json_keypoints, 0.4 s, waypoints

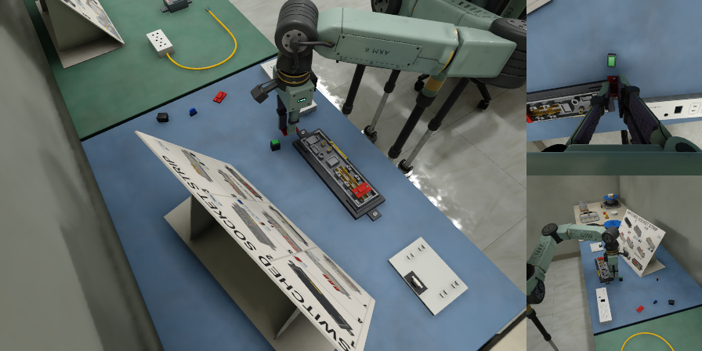R 640 112 68, 0 -1 -100, -19 -98 1, 11. Base. Camera 936 479 632, -26 -44 -86, -84 54 -2
{"arm": {"points": [640.6, 112.3, 188.0, 643.2, 126.8, 67.9, 637.3, 96.4, 68.1]}, "base": [0.0, 0.0, 0.000]}

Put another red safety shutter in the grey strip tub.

{"arm": {"points": [610.9, 249.9, 196.6, 611.0, 259.7, 76.6, 609.6, 239.5, 76.6]}, "base": [0.2, 0.0, 0.000]}
